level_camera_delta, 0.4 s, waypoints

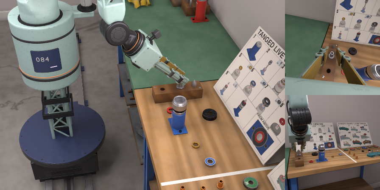R 145 842 1141, 70 69 18, 25 0 -97, 35. Camera 940, 0 63 77, 100 0 0

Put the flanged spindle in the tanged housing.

R500500500500500500473
